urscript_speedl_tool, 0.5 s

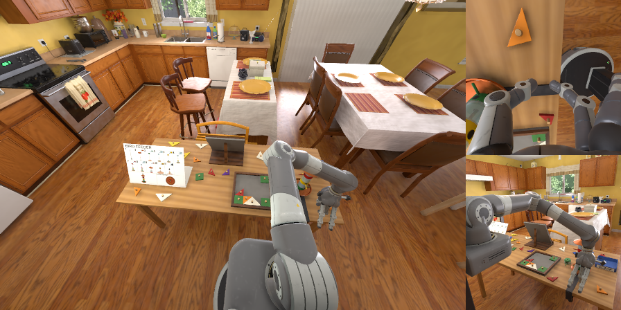R 529 920 388, -5 100 -6, -19 -6 -98, 23, tips 0 -24 176, 30 124 157, 0 22 178, -30 125 157. Base. Camera 1002, 0 75 66, 100 0 0

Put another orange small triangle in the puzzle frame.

speedl(in_tool([0.163, -0.091, 0.022, -0.01, 0.05, -0.10]), a=5)
rq_move(217)
set_thumb([0.000, 0.000, 0.000])
set_index([0.000, 0.000, 0.000])
set_middle([0.000, 0.000, 0.000])
set_ring([0.000, 0.000, 0.000])
set_base([0.000, 0.000, 0.000])
